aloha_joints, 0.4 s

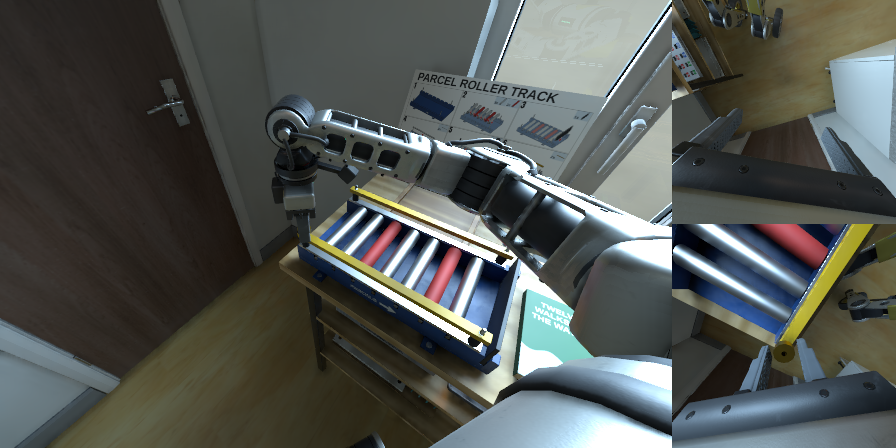R joints 72 28 -68 93 -105 104 166, 466 -112 100, -1 0 -100, -96 27 1, 36. L joints 151 63 -123 103 -60 107 -143, 360 329 340, 0 0 -100, 0 100 0, 110. Torso joints 421. Base. Head -23 44. Camera 116 -32 448, 67 -28 -69, -39 -92 0
[2.644, 1.092, -2.142, 1.793, -1.040, 1.874, -2.496, 1.00, 1.250, 0.491, -1.181, 1.625, -1.841, 1.811, 2.895, 0.33, 0.421, 0.000, 0.000, 0.000, -0.400, 0.760]

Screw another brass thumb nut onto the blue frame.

[2.646, 1.091, -2.141, 1.793, -1.039, 1.875, -2.495, 1.00, 1.317, 0.556, -1.206, 1.687, -1.760, 1.818, 2.865, 0.33, 0.420, 0.000, 0.000, 0.000, -0.399, 0.760]
